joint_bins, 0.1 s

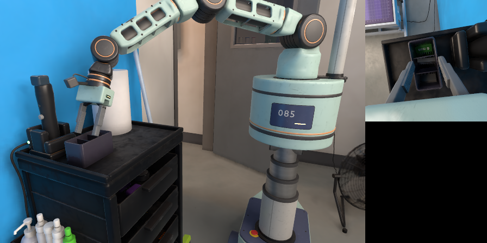R joints 51 72 19 52 3 39 -53, 666 -498 919, 44 2 -90, 4 -100 0, 50. Torso joints 236. Camera 1072 -24 1118, -87 -41 -28, -42 91 0

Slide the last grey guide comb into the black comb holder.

121 126 119 120 123 147 138 159 128
